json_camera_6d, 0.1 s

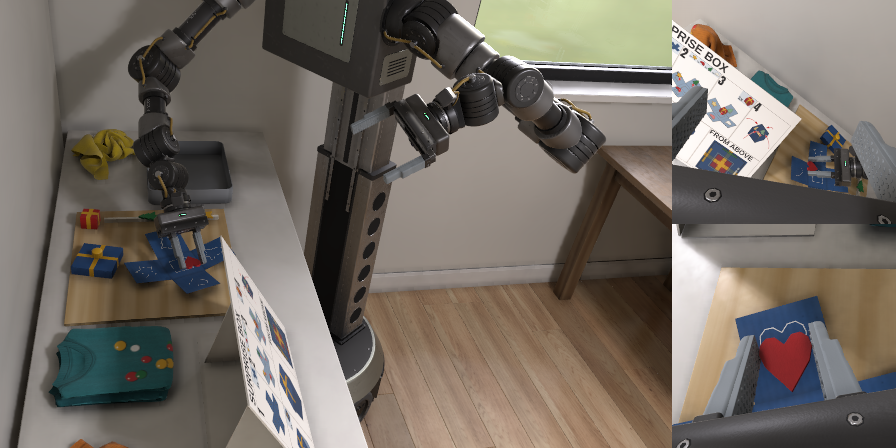R -330 86 1522, 30 95 -12, -85 20 -49, 38. L 66 -127 1155, -88 45 -12, -46 -77 45, 110. Base. Camera 1040, 14 -82 -56
{"right": {"position": [-0.330, 0.086, 1.522], "rotation": [0.442, -0.247, -0.862, -0.847, 0.201, -0.491], "gripper": 0.038}, "left": {"position": [0.066, -0.127, 1.155], "rotation": [-0.113, -0.456, -0.883, -0.455, -0.766, 0.454], "gripper": 0.110}, "base": [0.000, 0.000, 0.000]}

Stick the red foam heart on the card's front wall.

{"right": {"position": [-0.325, 0.095, 1.524], "rotation": [0.470, -0.255, -0.845, -0.819, 0.229, -0.525], "gripper": 0.037}, "left": {"position": [0.066, -0.127, 1.156], "rotation": [-0.113, -0.456, -0.883, -0.455, -0.766, 0.454], "gripper": 0.110}, "base": [0.000, 0.000, 0.000]}
